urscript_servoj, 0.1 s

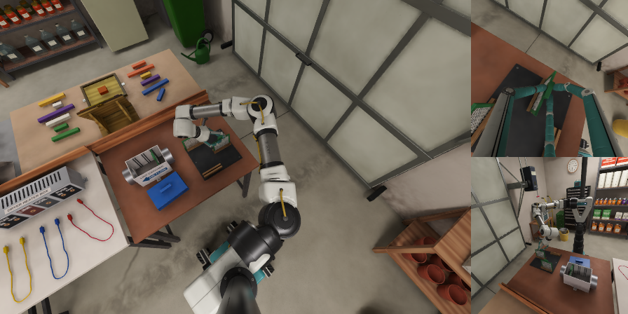R joints 99 40 -115 85 -106 100 51, 546 -365 934, -7 -60 -80, -99 12 0, 15, tips 0 -13 201, 12 8 201, -11 7 201. Torso joints 383. Camera 44 -49 1888, 33 -28 -90, -65 -76 0
servoj([1.7359, 0.7030, -2.0035, 1.4865, -1.8488, 1.7486, 0.8859])
rq_move(234)
set_thumb([0.000, -0.013, 0.201])
set_index([0.012, 0.008, 0.201])
set_middle([-0.011, 0.007, 0.201])
set_torso([0.383])

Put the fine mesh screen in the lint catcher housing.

servoj([1.7414, 0.7048, -2.0022, 1.4877, -1.8467, 1.7529, 0.8822])
rq_move(255)
set_thumb([0.000, -0.005, 0.199])
set_index([0.006, 0.002, 0.199])
set_middle([-0.006, 0.002, 0.199])
